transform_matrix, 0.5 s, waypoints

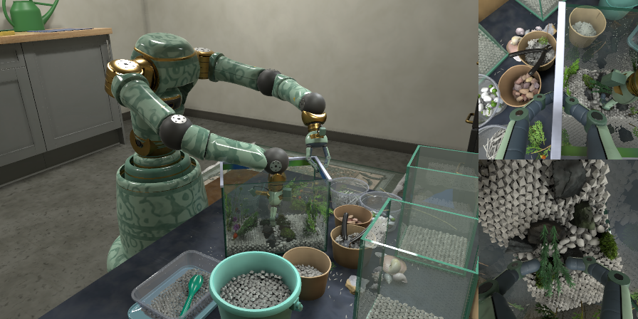R 560 -114 50, 0 0 -100, -35 94 0, 22, tips 0 -21 85, 0 11 85. L 635 -23 185, 35 -46 -82, -79 -61 0, 0, tips 0 4 97, 0 -5 97. Camera 993 -860 578, -55 75 -38, 82 58 -4
right matrix: -0.938 -0.346 0.002 0.560 -0.346 0.938 0.003 -0.114 -0.003 0.003 -1.000 0.050; gripper: 0.022; thumb: 0.000 -0.021 0.085; index: 0.000 0.011 0.085
left matrix: 0.501 -0.791 0.352 0.635 -0.647 -0.612 -0.455 -0.023 0.575 0.000 -0.818 0.185; gripper: 0.000; thumb: 0.000 0.004 0.097; index: 0.000 -0.005 0.097

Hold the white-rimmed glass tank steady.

right matrix: -0.935 -0.353 -0.004 0.559 -0.353 0.935 0.004 -0.114 0.003 0.005 -1.000 0.038; gripper: 0.008; thumb: 0.000 -0.015 0.082; index: 0.000 0.004 0.082
left thumb: 0.000 -0.011 0.088; index: 0.000 0.013 0.086
